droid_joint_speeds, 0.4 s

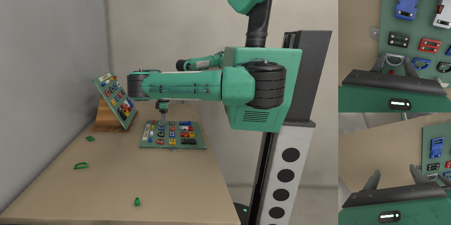R joints 120 89 -124 139 -93 87 42, 351 -382 113, 0 0 -100, -14 99 0, 80. L joints 85 -11 -101 84 85 -80 -75, 439 -213 23, 1 1 -100, -15 99 1, 49. Torso joints 582. Base. Camera 256 856 453, 13 -94 -33, -99 -15 2

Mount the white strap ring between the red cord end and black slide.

[0.00, 0.00, 0.00, 0.00, 0.00, 0.00, 0.00, 0.27, 0.00, 0.00, 0.00, 0.00, 0.00, 0.00, 0.00, 0.42, 0.000, 0.000, 0.000, 0.000]
